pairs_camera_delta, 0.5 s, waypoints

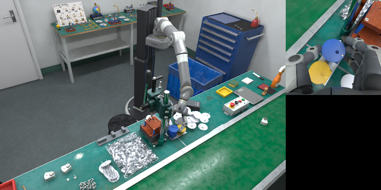R 222 231 1504, -34 94 -9, -91 -30 30, 68, tips 0 -46 175, 30 40 178, 0 46 178, -30 41 178. Base. Camera 1937, 3 -79 -62

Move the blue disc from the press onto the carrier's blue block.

position x=+0 y=+12 z=+10 rotation rx=-0.1 ry=+0.0 rz=-0.1 grip=-15 thumb thumb_x=+0 thumb_y=+3 thumb_z=+0 index index_x=+0 index_y=+0 index_z=+0 middle middle_x=+0 middle_y=-5 middle_z=-1 ring ring_x=+0 ring_y=+0 ring_z=+0
